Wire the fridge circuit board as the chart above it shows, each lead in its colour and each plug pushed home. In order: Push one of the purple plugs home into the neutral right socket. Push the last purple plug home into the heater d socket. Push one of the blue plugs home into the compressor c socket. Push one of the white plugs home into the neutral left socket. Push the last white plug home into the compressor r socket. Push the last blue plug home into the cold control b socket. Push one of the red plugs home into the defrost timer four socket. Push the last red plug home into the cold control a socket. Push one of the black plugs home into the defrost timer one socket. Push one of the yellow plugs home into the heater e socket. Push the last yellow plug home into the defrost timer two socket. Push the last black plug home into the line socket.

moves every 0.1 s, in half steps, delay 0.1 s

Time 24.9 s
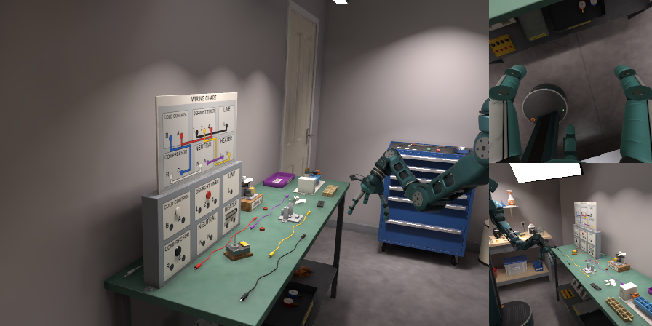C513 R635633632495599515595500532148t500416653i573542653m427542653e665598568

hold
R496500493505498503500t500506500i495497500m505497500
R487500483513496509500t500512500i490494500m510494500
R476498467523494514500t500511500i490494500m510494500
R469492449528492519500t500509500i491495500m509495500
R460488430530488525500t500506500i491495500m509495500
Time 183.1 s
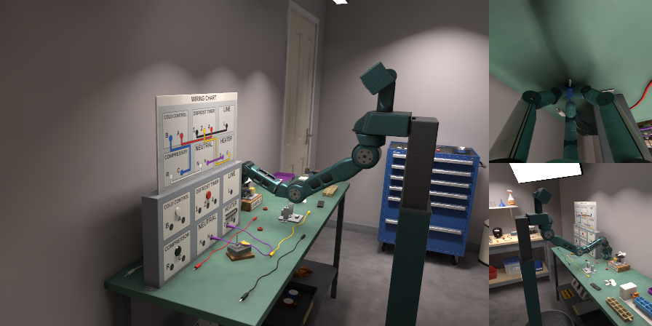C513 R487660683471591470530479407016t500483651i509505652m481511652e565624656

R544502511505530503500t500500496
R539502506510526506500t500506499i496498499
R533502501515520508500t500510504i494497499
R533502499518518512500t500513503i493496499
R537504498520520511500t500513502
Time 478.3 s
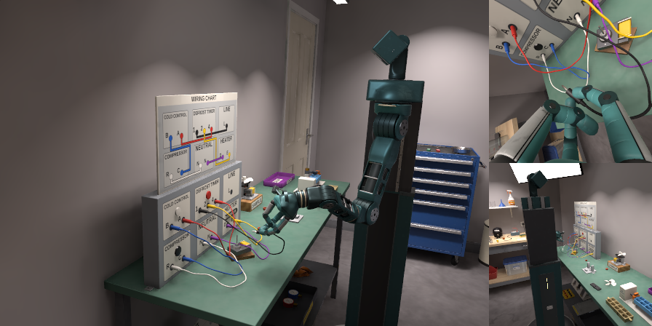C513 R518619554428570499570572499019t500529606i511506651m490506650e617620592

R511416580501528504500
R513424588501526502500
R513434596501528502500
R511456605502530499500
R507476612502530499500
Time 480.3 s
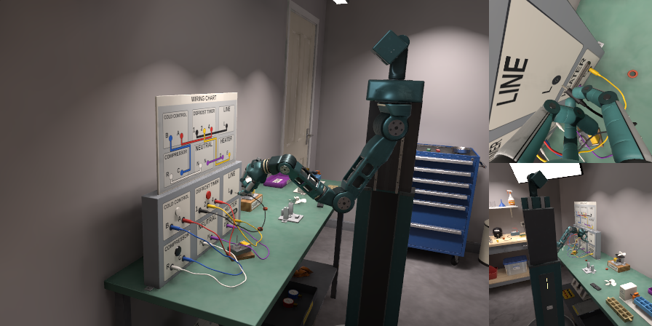C513 R500615633446579528571561464019t500529606i511506651m490506650e600616612

hold
hold
hold
hold
R495496505501502502500
R490492509501504502500
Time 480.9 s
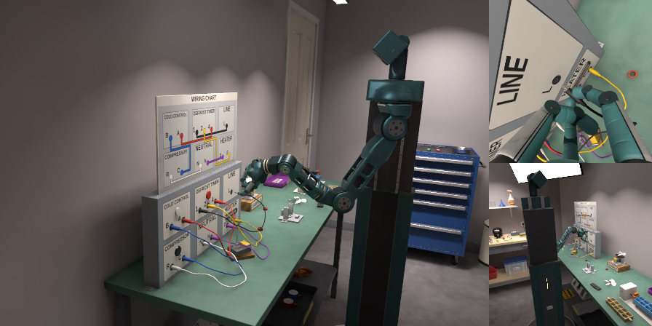C513 R500615633446579528570561464019t500529606i511506651m490506650e600615612

R487496507
R489502505
R490502503
R492502502
R494502502
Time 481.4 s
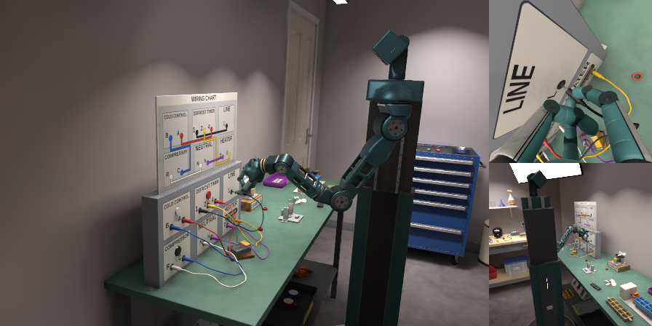C513 R497615634446579529569562463019t500529606i511506651m490506650e598614612

R494502502
R494500502
R494500502
R496500501
hold
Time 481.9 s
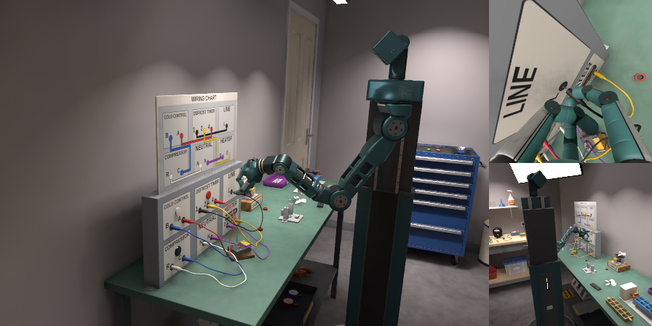C513 R496615635446579529569562463019t500529606i511506651m490506650e597614612

hold
R497500503
R495500503
hold
R494498502
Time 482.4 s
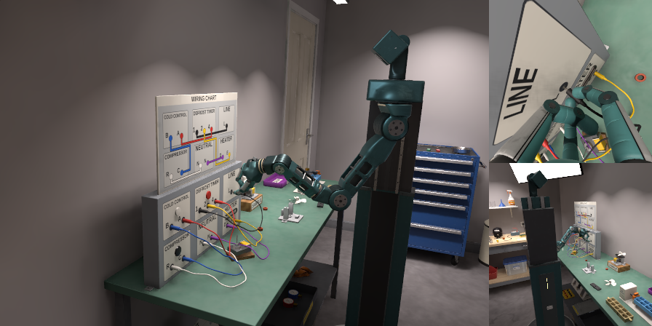C513 R496615635446579529569562463019t500529606i511506651m490506650e596613612

hold
hold
hold
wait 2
Ri493496499m508496499
Ri481489486m519489485
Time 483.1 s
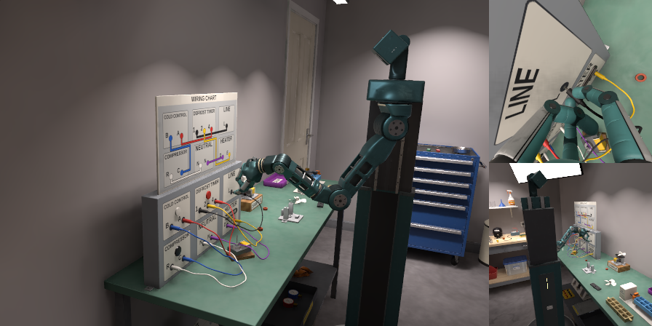C513 R495615635446579529569561463019t500529606i511506651m490506650e596613612

hold
R497502503
Ri483490487m519489485
hold
hold
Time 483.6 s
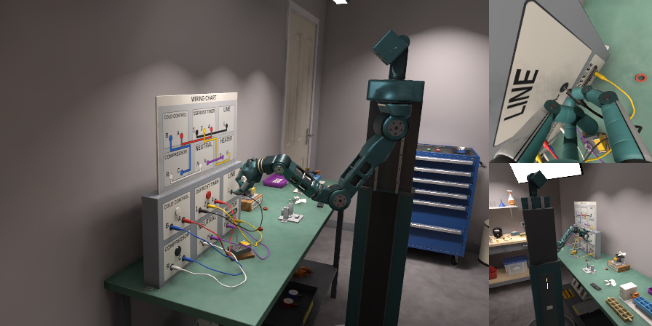C513 R495615635446579529569561463019t500529606i510506650m490506650e596613612

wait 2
R494498502
R493498504
R491496504
R489498505
hold
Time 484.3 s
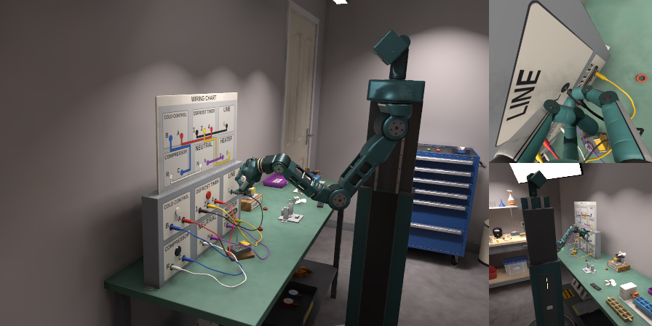C513 R494615635446579529570561463019t500529606i510506650m490506650e595613613

R495500503
hold
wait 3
Ri486492491m516491489
Ri511506498m489506498
hold
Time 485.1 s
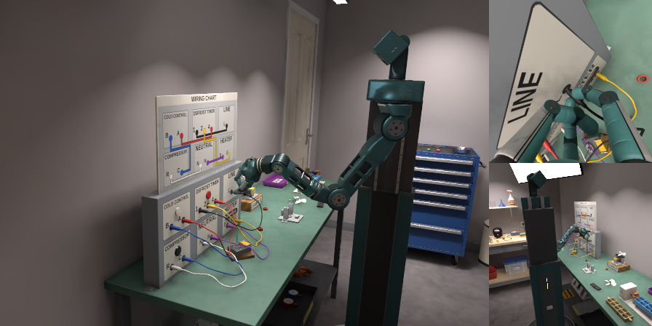C513 R494615636446579529570561463019t500529606i510506650m490506650e595613613

Ri511506498m489506498
Ri509505502m491505502
Ri502501504m498501504
Ri499499504m501499504
Rm503498503
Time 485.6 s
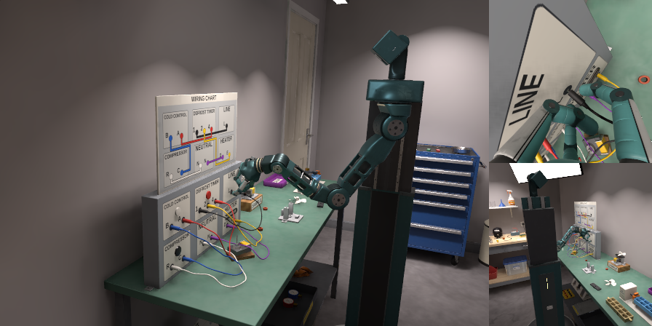C513 R494615636446579529569562463037t500529606i522513650m478513650e595613613

Ri497498501
Ri498499501
hold
hold
hold
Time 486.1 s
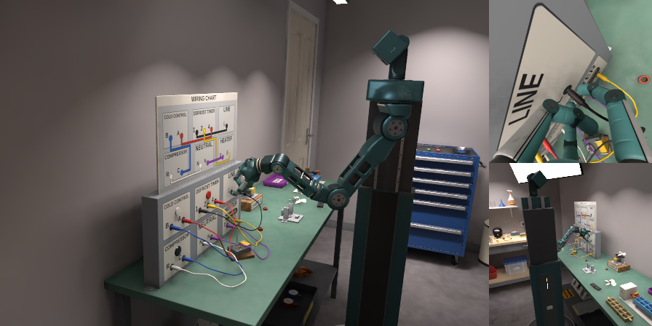C513 R494615636446579529569562463033t500529606i519511652m481511652e595613613

R513502495
R524504490
R526506489
R520504491
R511502495
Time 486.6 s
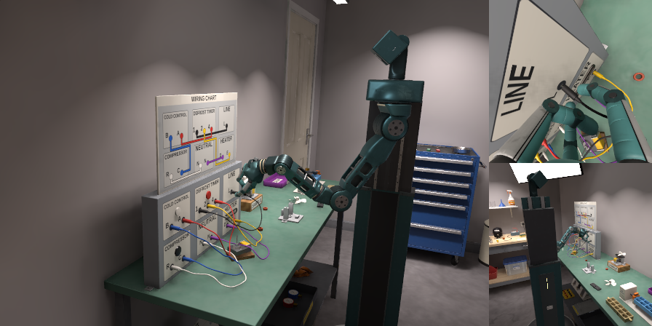C513 R498616634445579529569562463033t500529606i519511652m481511652e599615612

hold
hold
Ri492495500m509495500
Ri478488488m521488489
Ri478487486m522487486
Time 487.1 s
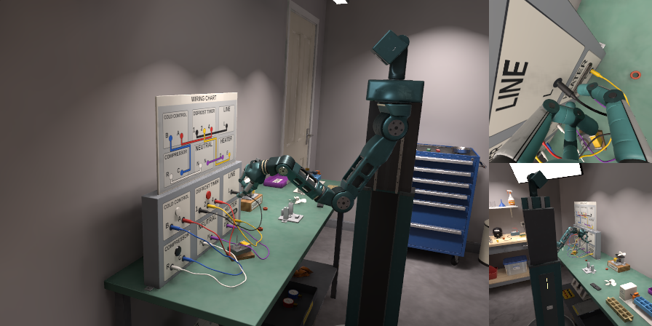C513 R499616634446579529569562463031t500529606i518510653m482510652e599615612

Ri480489485m520488485
Ri480488484m520488484
Ri480488483m520488483
hold
Ri480489484
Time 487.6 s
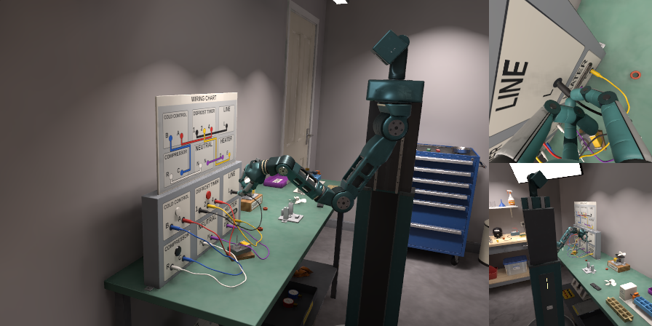C513 R499616634446579529569562463016t500529606i508504648m492505648e599615612

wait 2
R500500500
R497504503
R493504504
R489502507
R486502508
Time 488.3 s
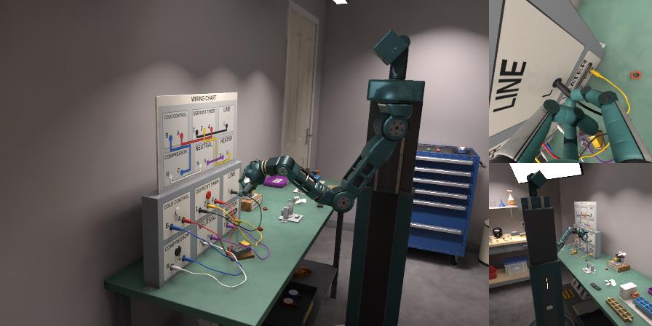C513 R499617634446579529570561463016t500529606i508504648m491505647e599615612

R480500511
R478500512
R474500513
R474500513
hold
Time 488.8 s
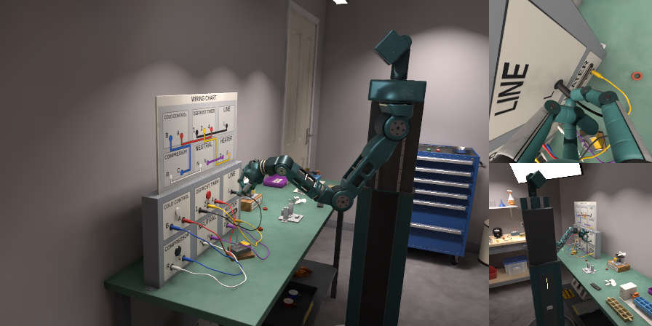C513 R497617634446579529570561463016t500529606i508504647m491505647e598614612

hold
hold
R494502502
R507500496
R507502496
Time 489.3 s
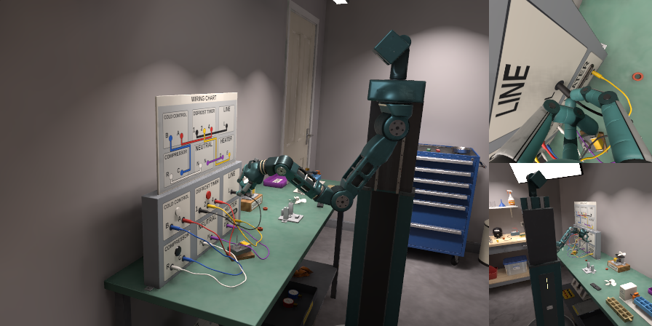C513 R497617634446579529569562463016t500529606i507504647m491505647e598614612

hold
hold
hold
R505500497i488493492m514492490
Ri511506499m489506499
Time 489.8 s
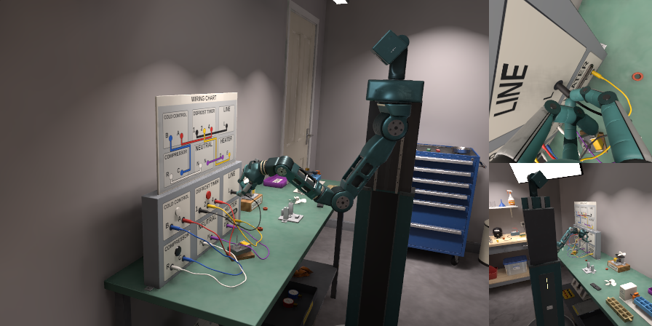C513 R498617634446579529569562463015t500529606i507504647m491505647e599615612

Rm489506498
Ri511506498m489506498
Ri511506502m489506502
Ri504502505m497502506
Ri498499504m504498504
